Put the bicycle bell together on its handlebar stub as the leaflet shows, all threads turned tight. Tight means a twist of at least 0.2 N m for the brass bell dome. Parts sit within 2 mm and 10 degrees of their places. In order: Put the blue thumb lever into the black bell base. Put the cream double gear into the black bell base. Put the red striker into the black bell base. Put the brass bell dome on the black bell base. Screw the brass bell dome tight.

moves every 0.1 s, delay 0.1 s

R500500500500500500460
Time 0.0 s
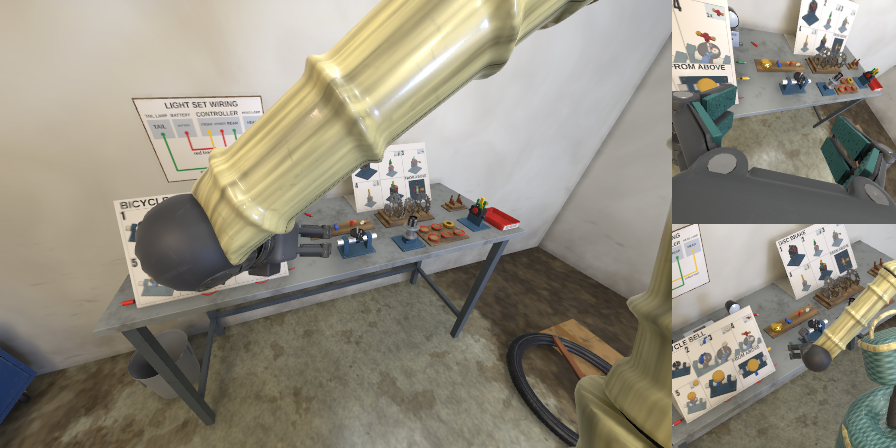C533 R481564337521558579598491481112e568464301

R501500504502502500460e498503507
R502500511504506500460e494509519
R503500523508510500460e485508519
R506501534512514501460e474503510
R508501543516516501472e467501506
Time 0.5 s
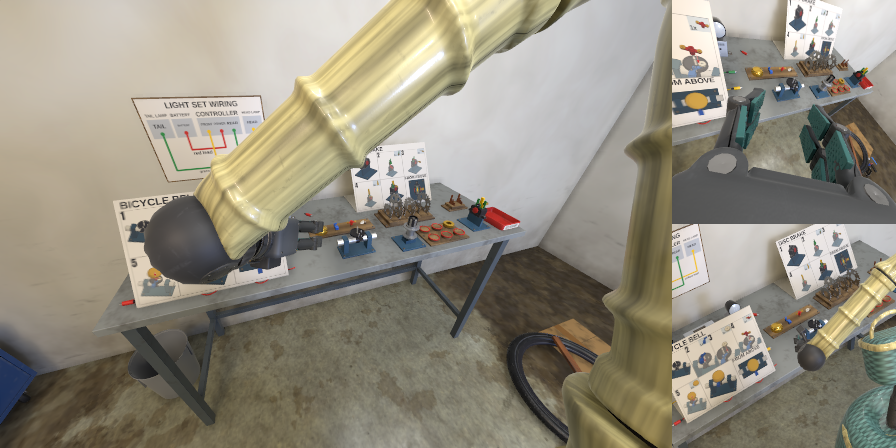C533 R483564349534547581593497463035e562467307

R509502552518516501500e465504509
R510504559518510501500
R510506561516501501500
R510507559513491501500
R509509557510481500500
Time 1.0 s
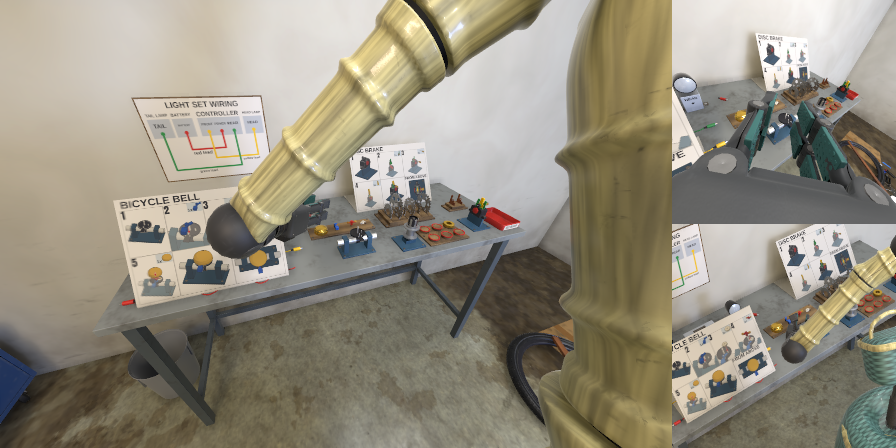C533 R488567378540527588590509457030e554471315

R508510553506475499500
R506510547503473499500
R505510542501472499500
R504511539499471498500e563521510
R505513538498471498500e565525508
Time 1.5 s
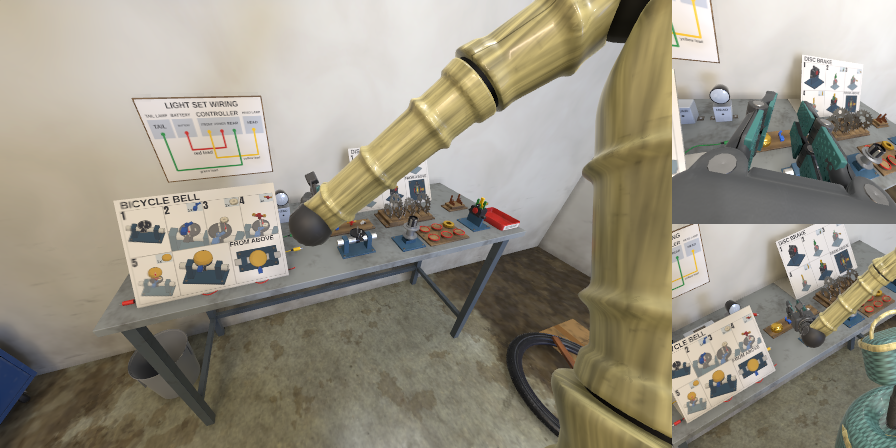C533 R491574406490522597599508509030e580480323

R505514538496472498500
R505518541493473497500
R506524544490474496500
R508531546486479494500e523521509
R509537546483486492500e488503509
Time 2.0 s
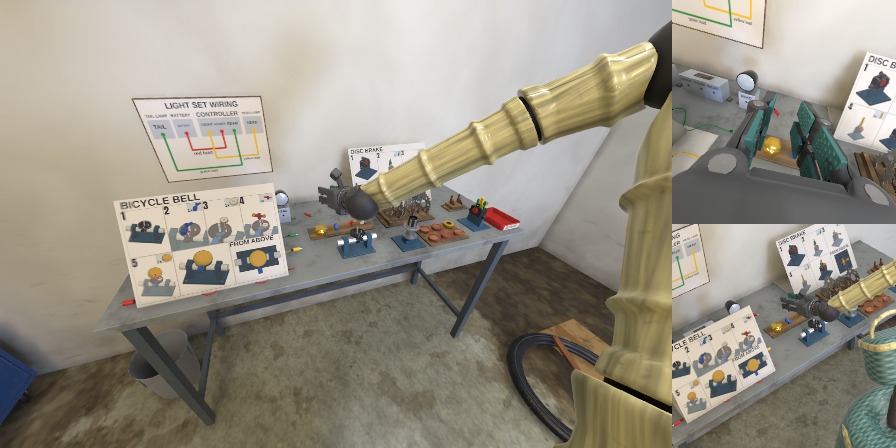C533 R494585427455537581589507546030e603495329

R506536537483494491500e462489509
R504534526484501491500e446481507
R504531519486505491500e433478505
R504528514488506491500e427478502
R502523509490507492500e428481498
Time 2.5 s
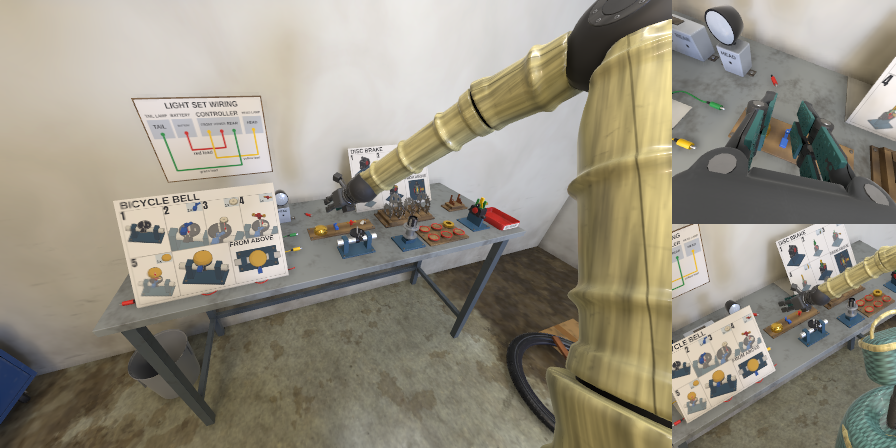C533 R497604441463565567590506544030e576487333

R502520505491507493500e426485495
R502519503492507493500e421488492
R501516502494506494500e424493491
R500513501495505495500e433497491
R501508500497503496500e452500493
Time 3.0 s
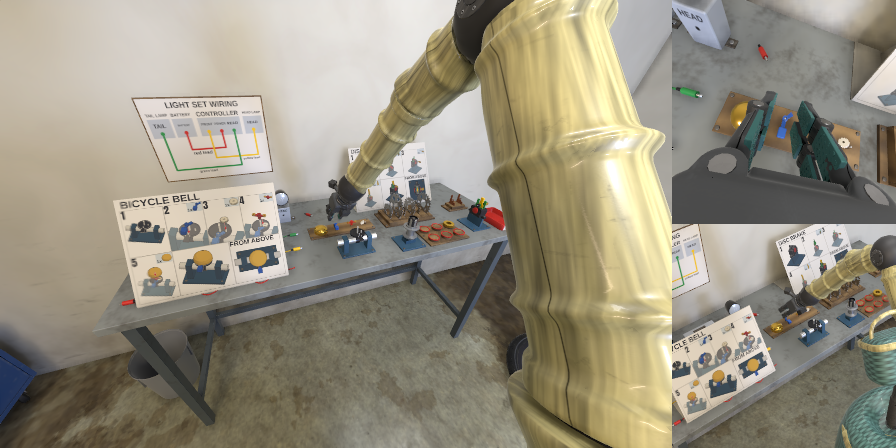C533 R498614444478577560594501533030e540483330

R500503500e473500495
R501501500499501499500e487500497
R500500500e494500499
Re498500500
hold
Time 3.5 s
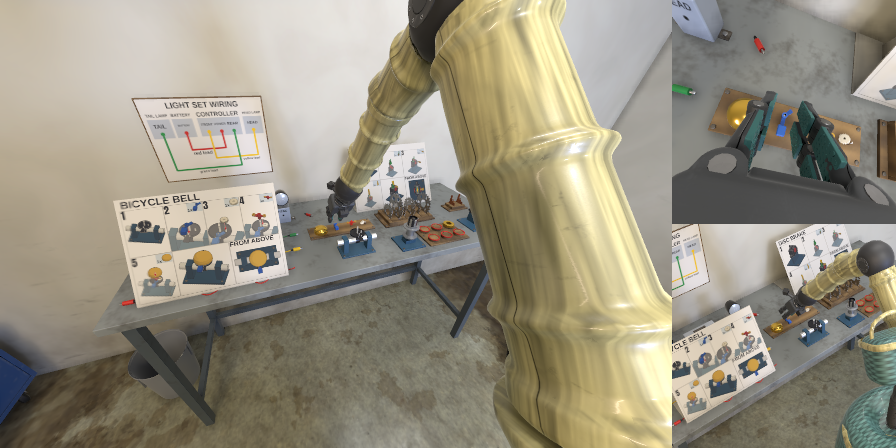C533 R498615444480578559595500532030e533483328

hold
R503510500
R505519500501501500500
R505521501
R503517500500501500500
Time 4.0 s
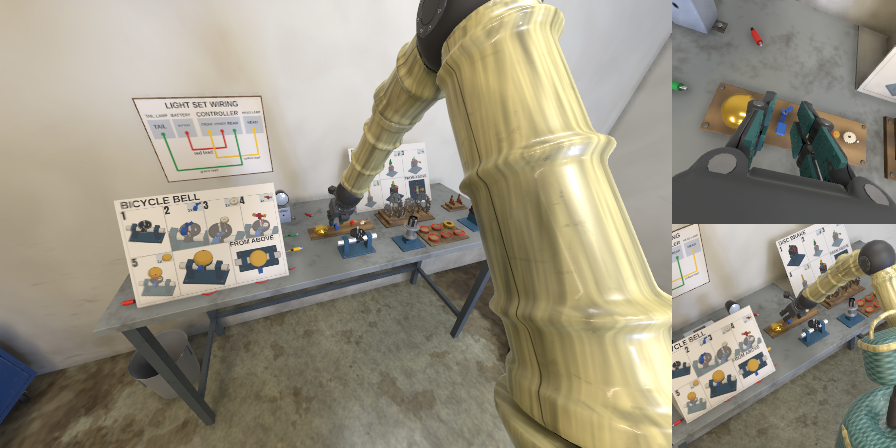C533 R499622444480578560595500531030e538486333

R500510499
R499504499
hold
hold
R500500500
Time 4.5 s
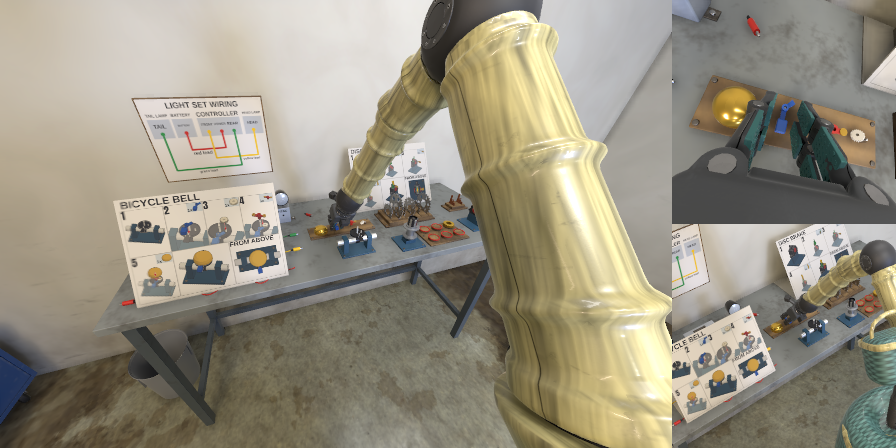C533 R499624444481578560595500530030e539488335

hold
R500500500500500500470
hold
hold
hold
R500498499
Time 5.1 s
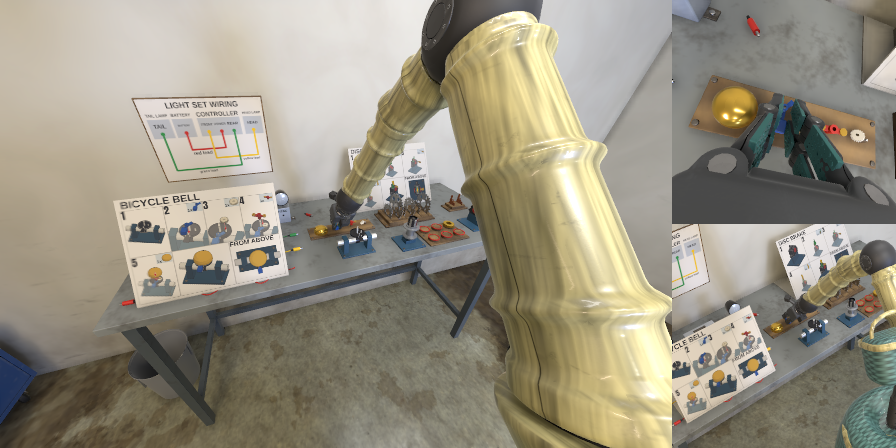C533 R500624444481578560595500530013e540488335

R500491499
R502481497
R506471487
R512465477
R517465470
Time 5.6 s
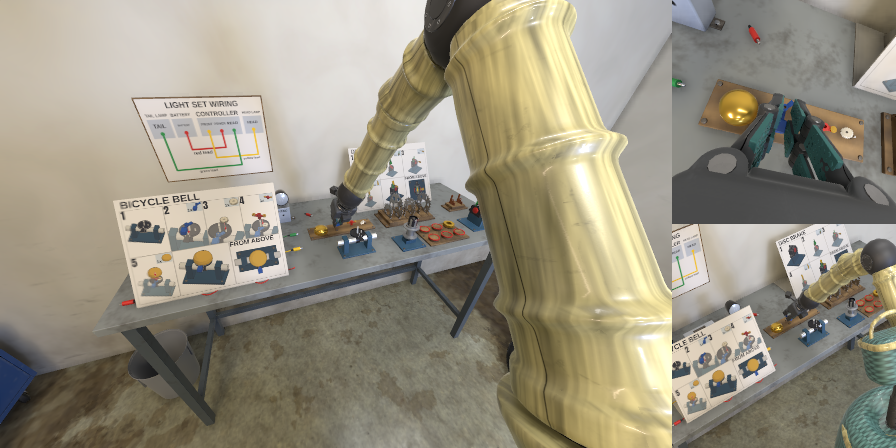C533 R502615440481577560595500531013e540479325

R520469466
R522474462
R523477460
R524482458
R524490458
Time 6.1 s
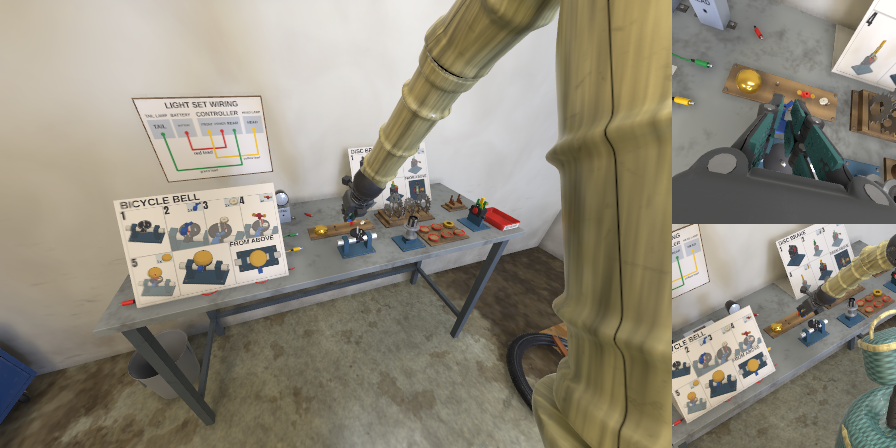C533 R513599420480577561595500531013e552465306

R522503462
R518514468e535499494
R510517481
R503513493
R500509499
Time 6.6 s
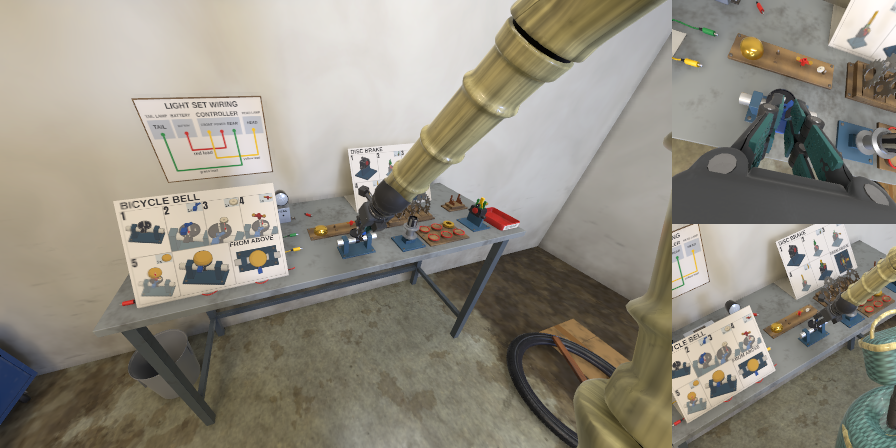C533 R522603404480577560595500531013e568465303

R500505500
hold
hold
hold
hold
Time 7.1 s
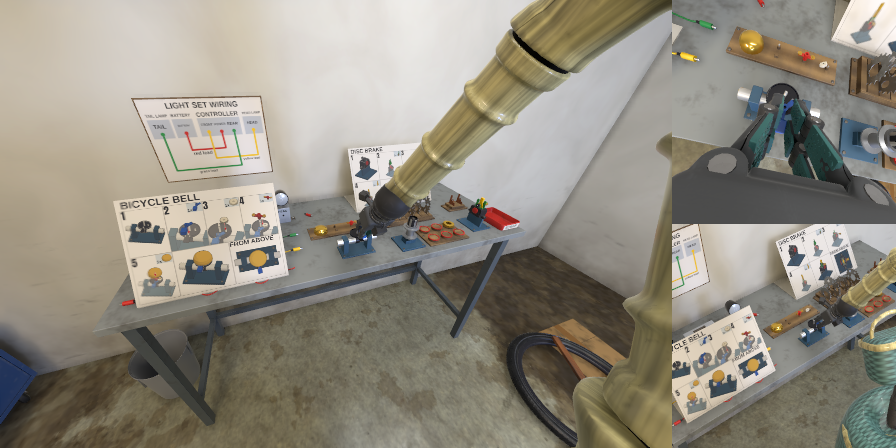C533 R522605404481578560595500531013e569465304

hold
R499500500
R498501500500499500500
R497502500
R498503500
R498502500
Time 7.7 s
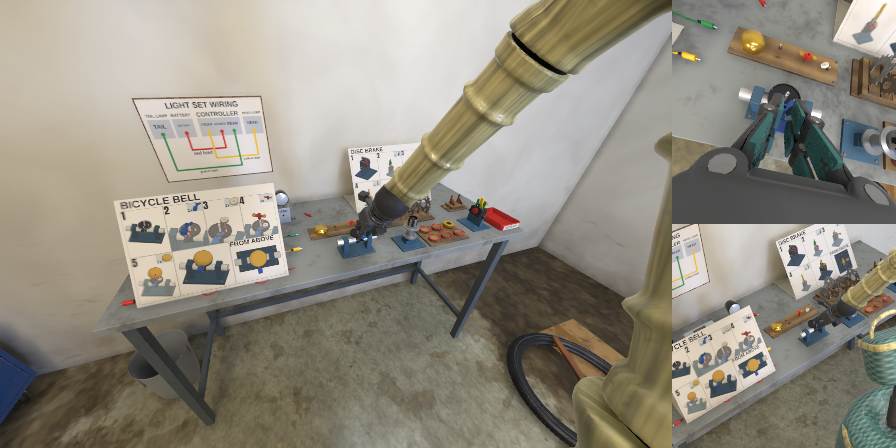C533 R521606404480578560595500531013e570466305

R499502500
R500502500
R500502500
R499502500
R499502499
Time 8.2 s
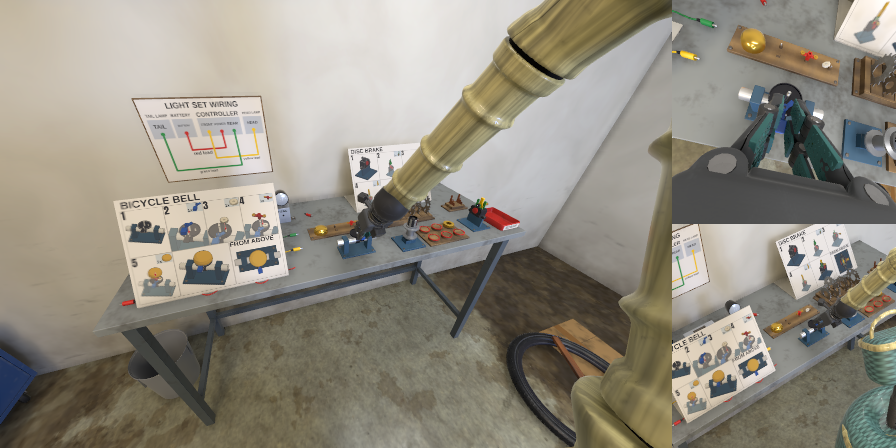C533 R521607404480578560595500531013e571467306

R500503499
R500504499
R500504500
R499503500
R499503499
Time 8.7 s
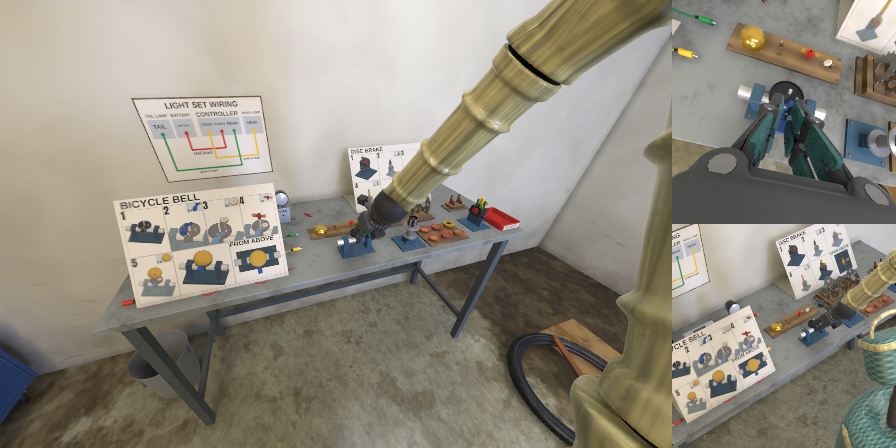C533 R521609404480577560595500531013e572468308

hold
R500504500
R500500500
hold
hold
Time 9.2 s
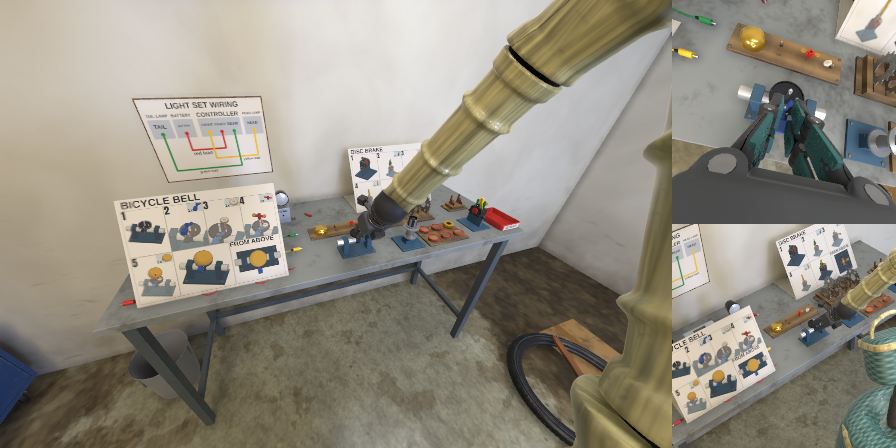C533 R521609404480578560595500531013e572468308

hold
hold
hold
R499500499500500500517
R499499499
hold
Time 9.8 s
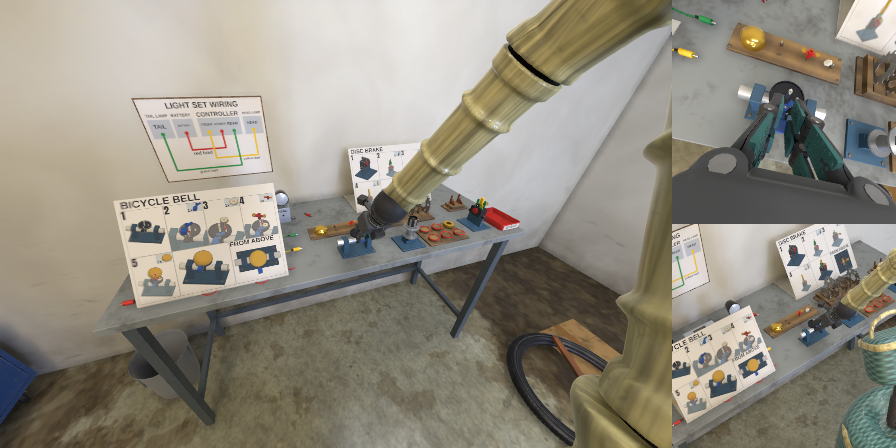C533 R521609404480578560595500531027e572468307

R500496501
R500489502501498500500
R500482504503497501500
R500482509507494504500e540507498
R500485514510491506500
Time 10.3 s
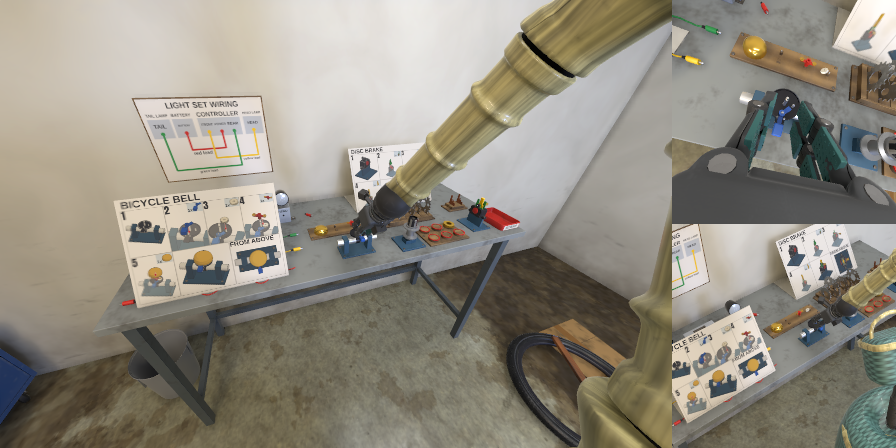C533 R521601407473572564593501538030e579468305

R501490518510489506500e572531513
R501493521509486507500e572540516
R499496523509483507500e574549519
R500500526506480505500e565552520
R502504529500477502500
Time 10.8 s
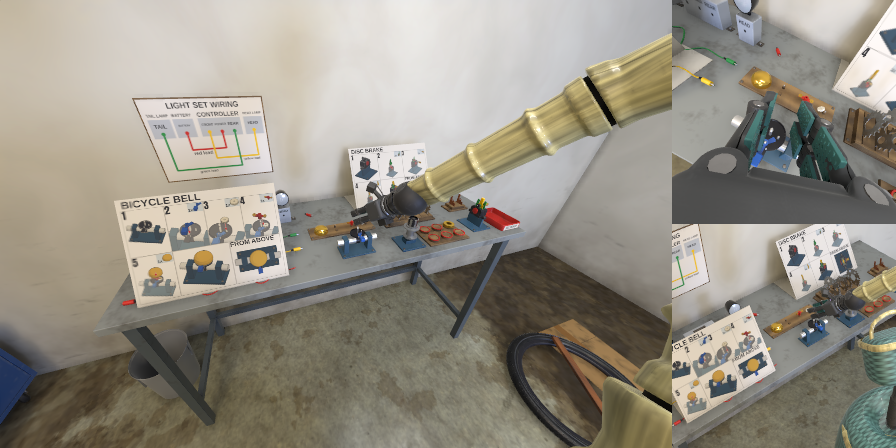C533 R521599418450560562579503561030e614489314

R502506529495476498500
R502507526491477493500
R501508522488479489500
R501508520487482486500e457496527
R501508518487484484500
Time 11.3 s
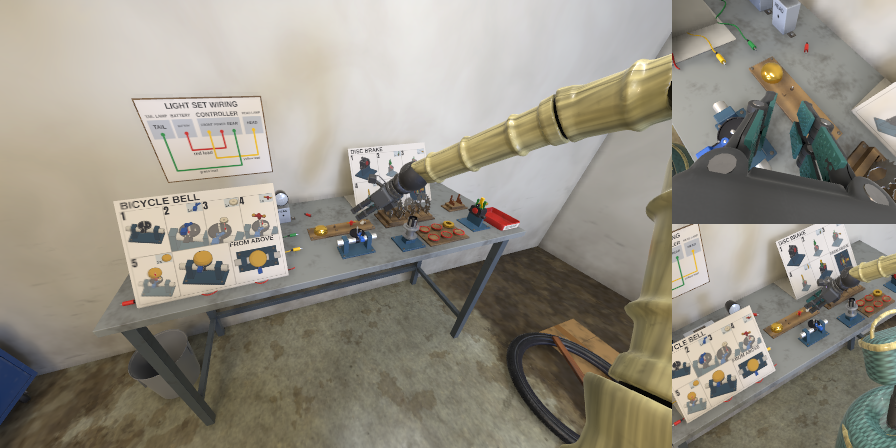C533 R523604433443579523547508588030e608496327

R502507517487486482500
R502508516487488480500
R501508516488489479500
R501509516489490478500
R502509515490491476500
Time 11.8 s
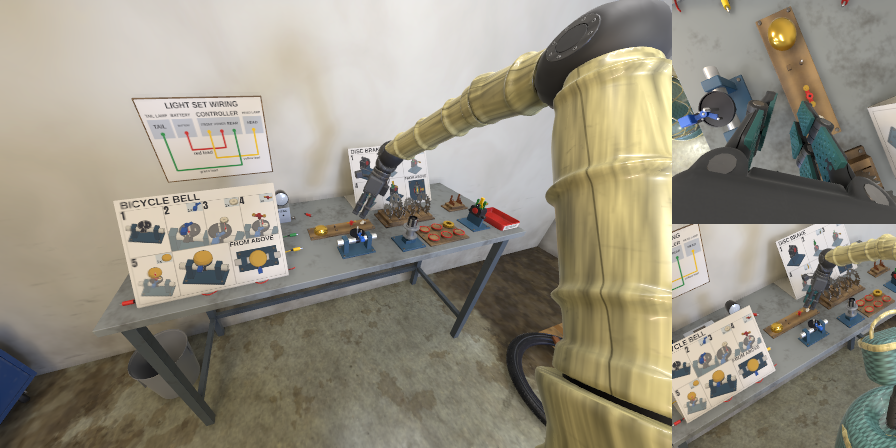C533 R525608441475597493531515594030e575496341

R502509515492492475500
R502509515494493475500e437519520
R503509515495493474500e440523517
R503510515496493473500e440526515
R502510515498493473500e441528512
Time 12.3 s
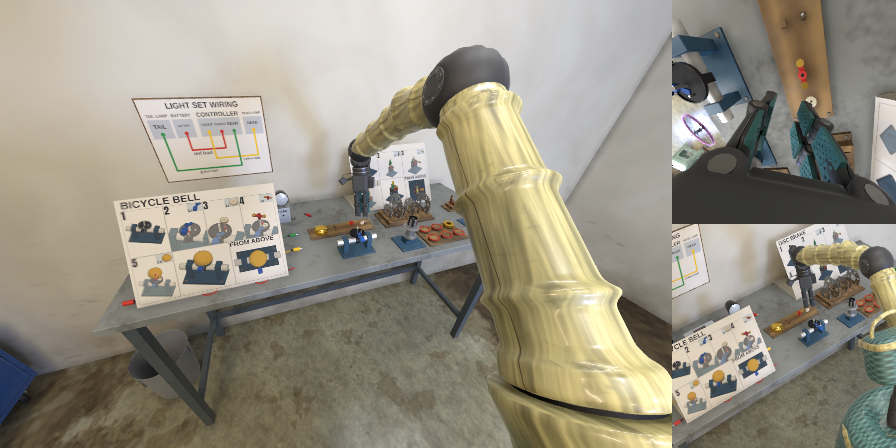C533 R527612449518597482525513596030e541507351

R502510515500493473500
R502510513502494475500
R502510511502494478500
R502508508502494483500
R501506505502496488500
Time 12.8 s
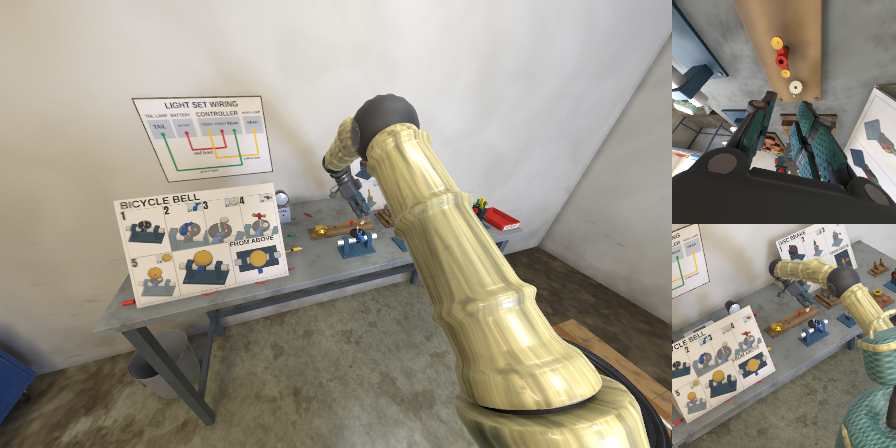C533 R528617455558581487518503598030e517521354

R501503502502498493500
R501503500501499497500
hold
hold
hold
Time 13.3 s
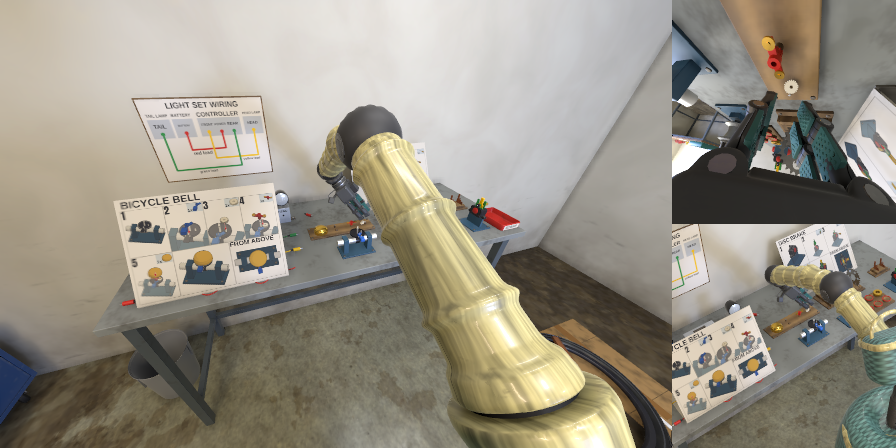C533 R528618456563577490516500599030e514523354

R503507499500500499500
R507515499
R506517499500501499500
R504512499
R501507499
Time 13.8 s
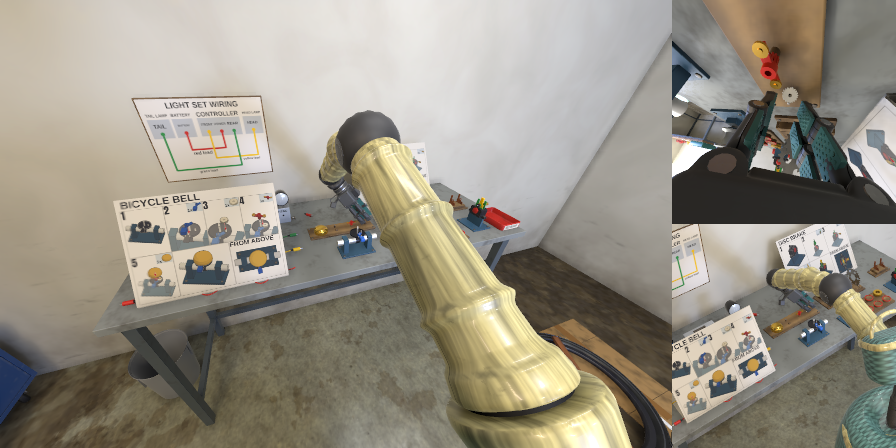C533 R530625455564576489517500599030e513526355

R500504500
hold
R500500500
hold
hold
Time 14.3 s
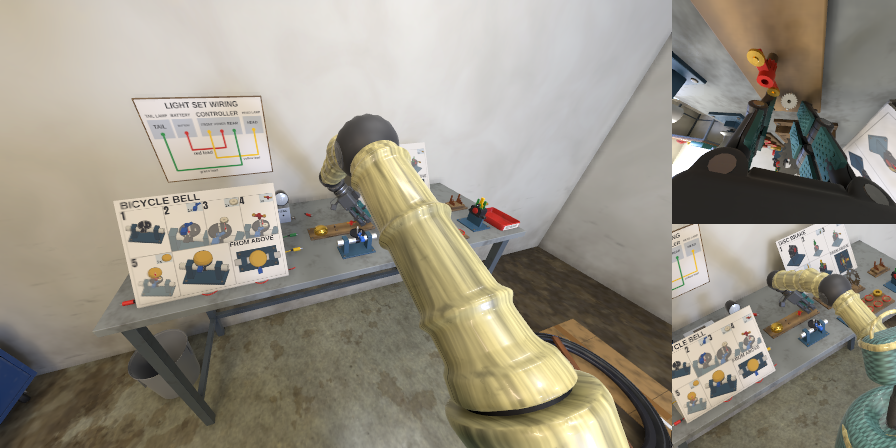C533 R530625455564576489517500599030e513527356

R500500500500500500470
hold
hold
hold
R500498499
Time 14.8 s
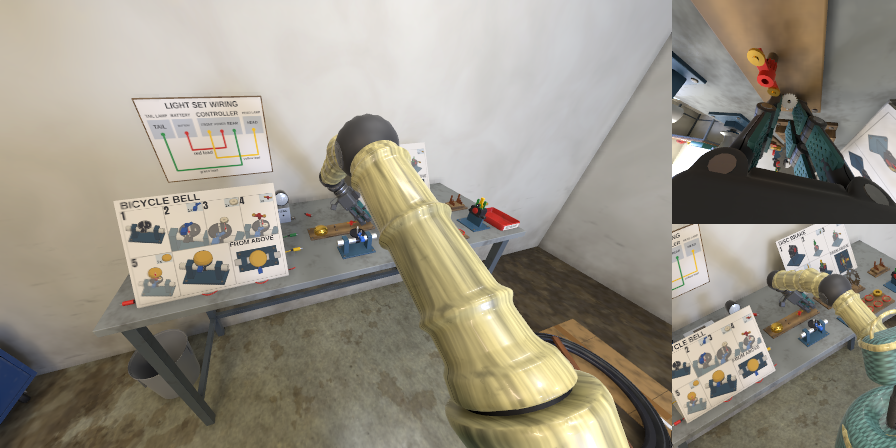C533 R530626455564576489517500599017e513527356

R500491497500500501500
R499484495500499503500e509482494
R499483491501497508500
R499486487500495514500
R499489485500494516500
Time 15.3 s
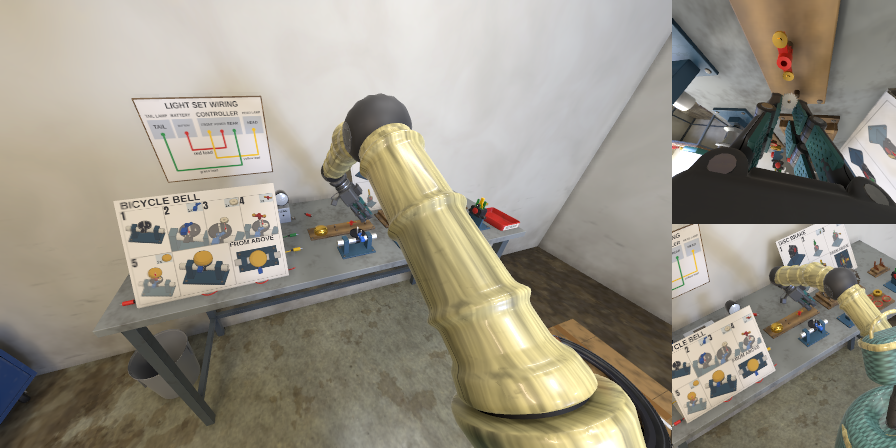C533 R530619452555583492512501599017e520515351

R498490485500494517500
R498491485499494517500
R498490484499494517500
R498490482499493517500
R498489481498492517500
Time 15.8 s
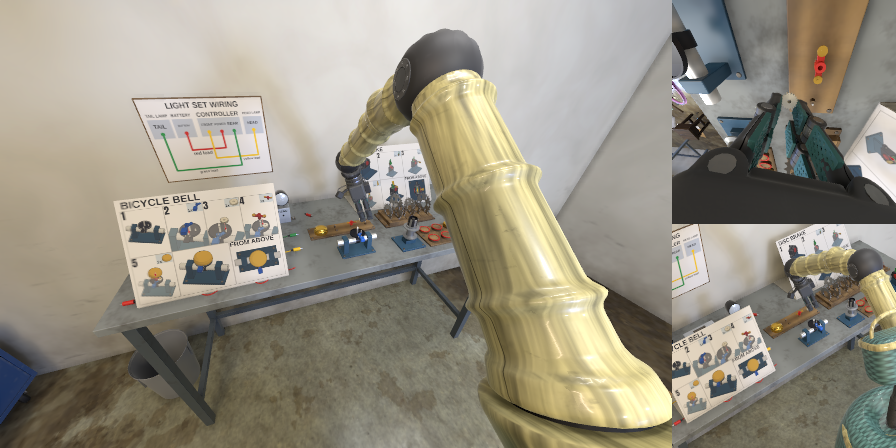C533 R529614443528596497499504600017e539498344

R498488478498491516500e553481487
R498488476498490515500
R498488471498488513500
R498487466498487511500
R498488464500486507500
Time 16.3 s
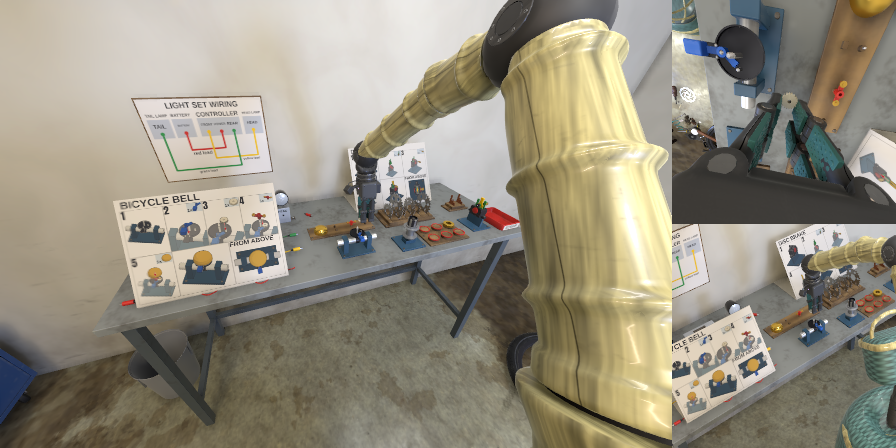C533 R528607427502600498474503597017e565487335

R498491466501486504500e527483478
R498497475501490502500e517489485
R500502486501494500500e508495492
R500504494
R500503498500499500500
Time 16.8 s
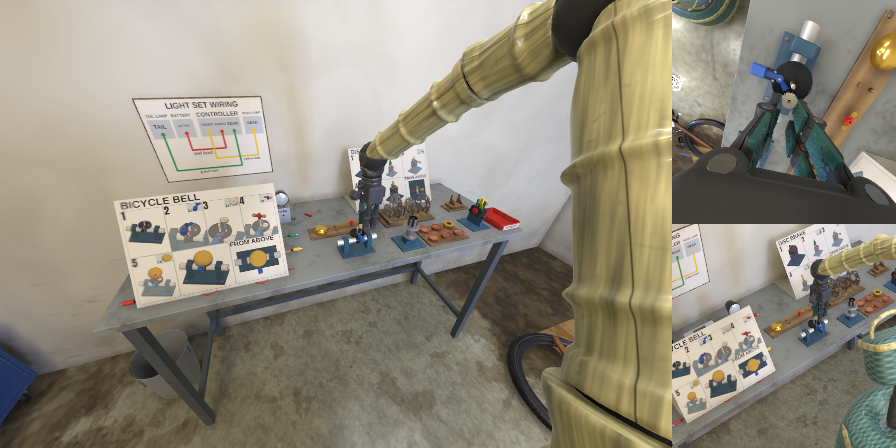C533 R528607417500600500461500592017e572482327

hold
hold
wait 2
R499500500
R498502500
R498503500
